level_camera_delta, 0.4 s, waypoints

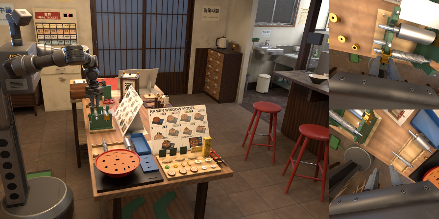R -436 662 1658, 1 100 -1, 92 -1 -39, 30. L -529 791 1950, 2 100 1, 31 0 -95, 22. Base. Camera 941, 2 38 93, 100 -4 0

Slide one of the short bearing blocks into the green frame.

R500500500 L500511500500500500478 B500500500
